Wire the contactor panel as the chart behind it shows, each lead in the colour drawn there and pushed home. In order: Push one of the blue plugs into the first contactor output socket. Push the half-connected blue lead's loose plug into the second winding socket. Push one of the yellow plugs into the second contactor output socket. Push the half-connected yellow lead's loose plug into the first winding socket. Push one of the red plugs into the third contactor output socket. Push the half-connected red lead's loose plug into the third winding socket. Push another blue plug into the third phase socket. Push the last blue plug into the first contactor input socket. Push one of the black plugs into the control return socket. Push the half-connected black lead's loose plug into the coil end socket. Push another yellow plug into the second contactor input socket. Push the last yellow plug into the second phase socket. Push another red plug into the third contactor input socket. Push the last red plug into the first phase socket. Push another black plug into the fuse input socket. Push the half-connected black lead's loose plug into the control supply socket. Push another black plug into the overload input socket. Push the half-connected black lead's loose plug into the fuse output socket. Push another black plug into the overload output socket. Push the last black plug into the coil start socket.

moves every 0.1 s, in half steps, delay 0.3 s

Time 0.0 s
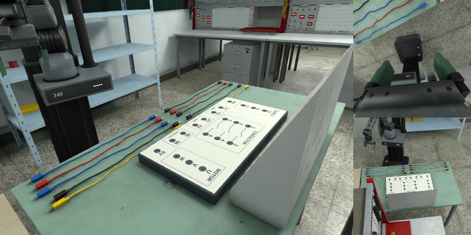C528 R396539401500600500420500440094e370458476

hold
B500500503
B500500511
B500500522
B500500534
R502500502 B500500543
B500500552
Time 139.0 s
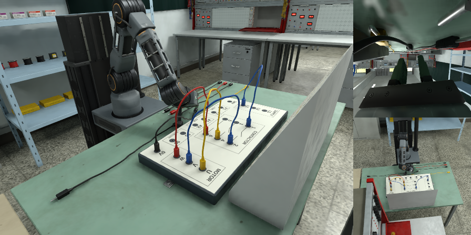C528 R514599468537555575407521530025e457508472

R504516500
R502508498
hold
hold
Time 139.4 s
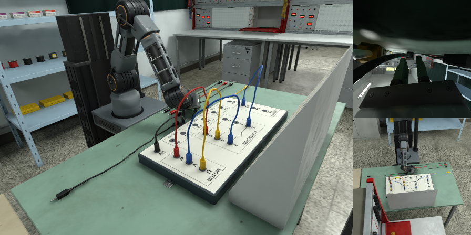C528 R516604471537554575407524528021e460510471

R500500500500500498479
hold
hold
hold
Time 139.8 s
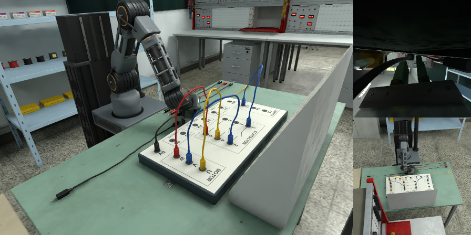C528 R517605471537554575407525528021e461510470

hold
hold
hold
hold
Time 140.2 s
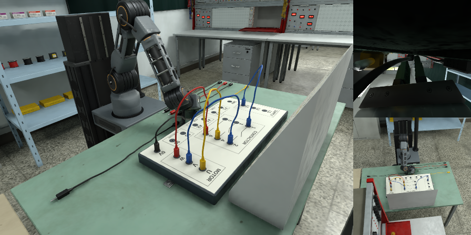C528 R517605471538554575407525528013e461510470

R498492500
R494482503
R492474501494496505500
R490470499491492507500
R491472495487488507500
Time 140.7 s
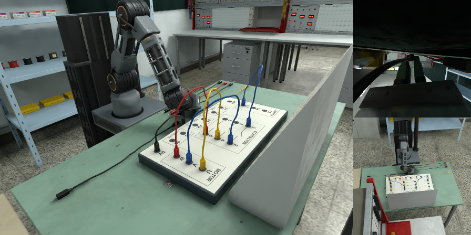C528 R516604471538554575407525528012e461510470

R491476491483486508500
R491480487479482508500
R490482483475480507500
R492484479475480507500
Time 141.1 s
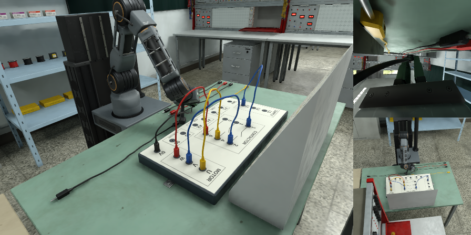C528 R514598470531560573405523522012e456507475

R494486477474480505500
R493490475474478503500
R493490473474478503500
R495490470474478501500
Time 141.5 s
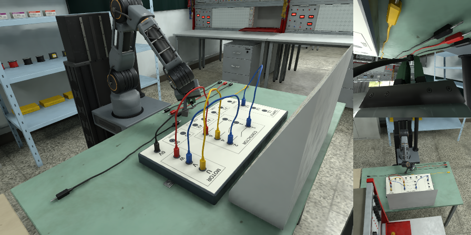C528 R512594467518574564402520504012e454505480

R495492470472478501500
R495494468472480499500
R497494466474478497500
R497494466475478494500
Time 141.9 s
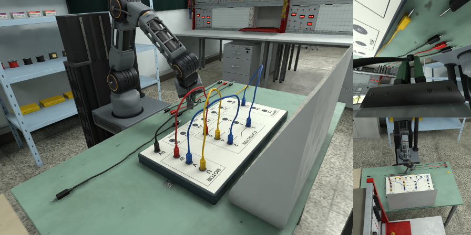C528 R511592461507586550403517484012e452504482

R497494466473478495500
R497494466473478493500
R498494464475478492500
R498496464475478490500
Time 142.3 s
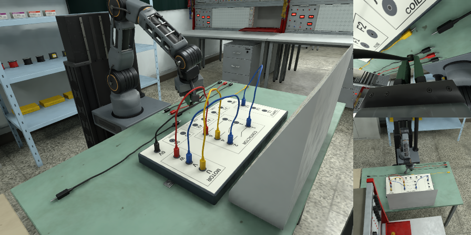C528 R510590454502594535407515467012e450503484

R499496466475476488500
R497496466477476488500
R499496466477478486500
R501496466476478484500
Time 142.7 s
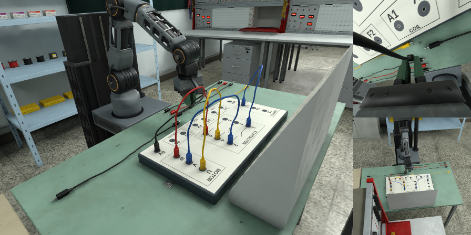C528 R510589445505599514416511447012e448502487

R501496468478476484500
R501498470478476484500
R501498472480476482500
R501498474480476482500
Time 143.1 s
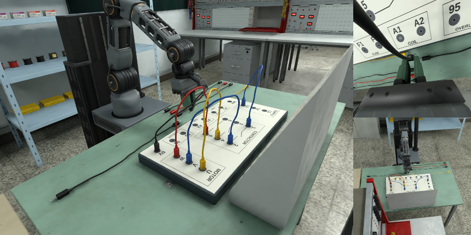C528 R510588438514599497428508431012e444501489

R501498474482476482500
R502500478484476480500
R502500480484478480500
R502502484486480481500
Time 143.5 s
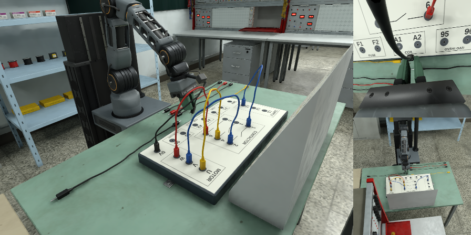C528 R510588432527595487442506419012e441501491

R503504488488482485500
R503506490491484489500
R501506494493488491500
R500504498
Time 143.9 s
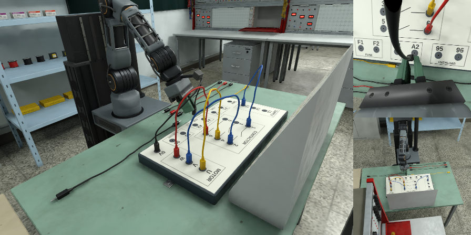C528 R510588427546587482459502409012e440500491

hold
hold
hold
hold
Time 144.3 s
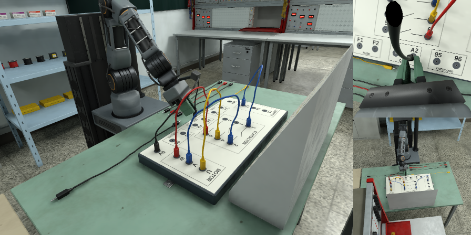C528 R511589425553583481467500406012e440500490

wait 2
R500510500
R500520500
R500522498
R500518500
R500516500
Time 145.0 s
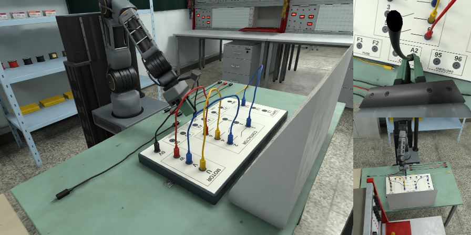C528 R511590425553583482467500406012e440501490

R500514500
hold
hold
R500502500500500500500
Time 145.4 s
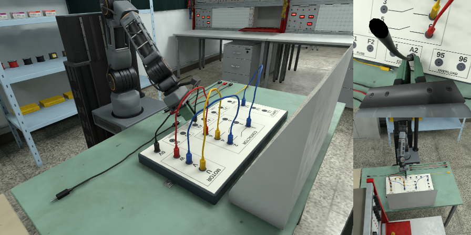C528 R511594425553583482467500406012e442501487

hold
hold
R500516500
R500530500
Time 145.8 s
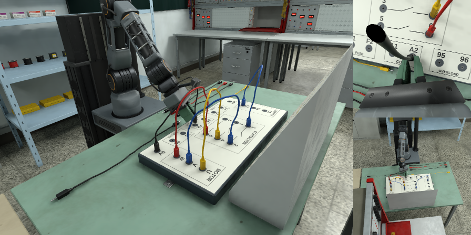C528 R511595425553582481467500406012e442501487

R500536500
R500538500
R498536500
hold
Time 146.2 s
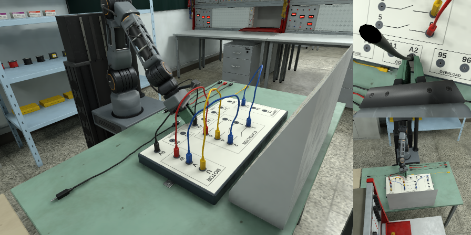C528 R511596425554582481467500406012e443501486

R498518500
R498502500
R498496500
R500492500
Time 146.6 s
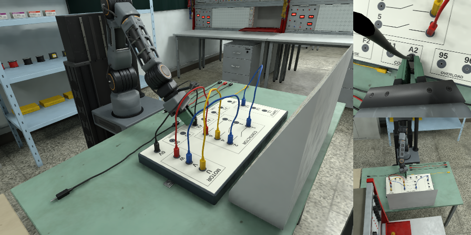C528 R511598425556580480467500406012e444501485

hold
hold
hold
R500500500500500500500
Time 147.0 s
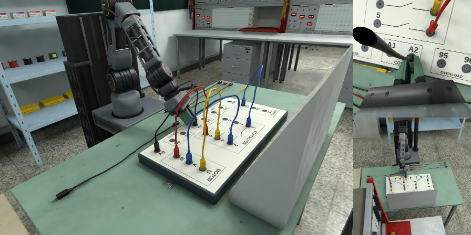C528 R511598425553583481467500406012e444502485

hold
hold
hold
R500500500500500500510
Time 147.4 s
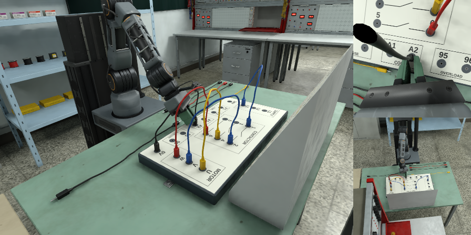C528 R511598425553583482467500406012e444502485

hold
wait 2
R498500500
R494492503
R488482505
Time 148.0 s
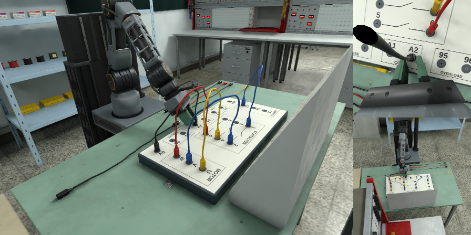C528 R511598425553583482467500406022e444502485

R483474508498496502500
R479472512501492508500
R480470518501488514500
R482470522502484518500
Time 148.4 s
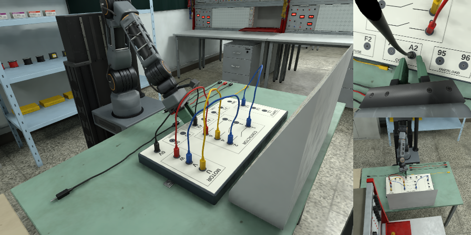C528 R509595426553583482467500406022e442501487

R487472527502480522500
R491472527503478526500
R497474526501478528500
R503474528499478528500
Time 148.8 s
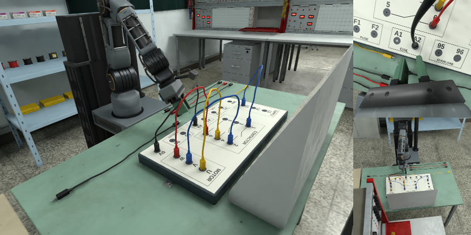C528 R505589430545589487478498403022e438500493

R507476527499478528500
R511480527499478528500
R515486527497478528500
R517488526495478529500
